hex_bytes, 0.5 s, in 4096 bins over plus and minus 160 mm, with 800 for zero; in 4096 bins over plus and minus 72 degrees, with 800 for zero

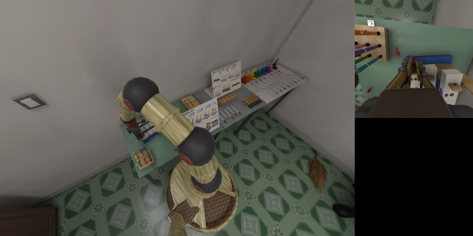R -305 873 422, -1 100 0, -62 -1 78, 11. Camera 969, 0 82 57, 100 0 0

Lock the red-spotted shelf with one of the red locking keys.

77B7FC80B800800800FF1
